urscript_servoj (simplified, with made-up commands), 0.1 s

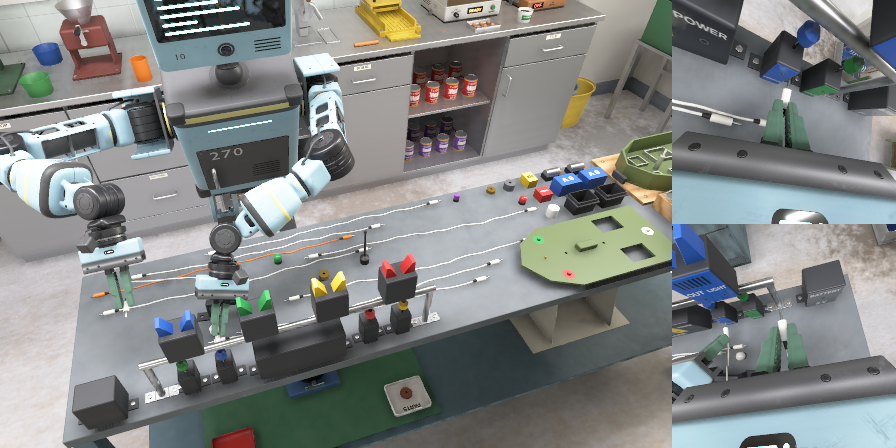R joints 138 61 -108 113 -111 65 -123, 581 -314 194, 62 0 -79, 0 -100 1, 10. L joints 119 -7 -112 71 -123 49 -73, 617 -152 67, 62 -30 -72, 0 -93 38, 5. Torso joints 425. Base. Camera 1263 -44 952, -70 19 -69, 28 96 -3
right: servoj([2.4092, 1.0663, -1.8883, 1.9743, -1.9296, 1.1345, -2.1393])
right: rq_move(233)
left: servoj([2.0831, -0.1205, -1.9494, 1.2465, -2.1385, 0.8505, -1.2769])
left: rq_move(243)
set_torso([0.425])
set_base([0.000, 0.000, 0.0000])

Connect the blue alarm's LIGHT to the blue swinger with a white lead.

right: rq_move(255)
left: servoj([2.0810, -0.1125, -1.9523, 1.2548, -2.1453, 0.8484, -1.2717])
left: rq_move(255)
set_base([0.000, 0.000, -0.0001])
